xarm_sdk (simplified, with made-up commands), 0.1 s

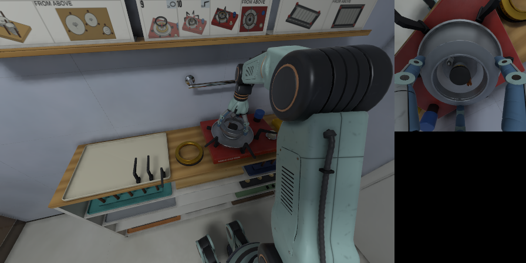R 463 -194 122, -1 1 -100, 98 19 0, 136, tips 0 -78 147, 66 37 147, -65 38 147. Base. Head -23 45. Camera 58 178 584, 65 -27 -71, -39 -92 0
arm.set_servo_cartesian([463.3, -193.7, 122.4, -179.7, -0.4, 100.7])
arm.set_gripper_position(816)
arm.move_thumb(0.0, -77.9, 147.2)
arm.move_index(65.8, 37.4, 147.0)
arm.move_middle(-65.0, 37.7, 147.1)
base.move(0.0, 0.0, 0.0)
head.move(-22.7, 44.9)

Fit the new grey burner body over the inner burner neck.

arm.set_servo_cartesian([463.5, -196.0, 97.4, -179.7, 0.0, 100.7])
arm.set_gripper_position(727)
arm.move_thumb(0.0, -59.6, 150.8)
arm.move_index(41.5, 22.0, 150.9)
arm.move_middle(-40.7, 23.0, 150.6)
head.move(-22.5, 44.9)
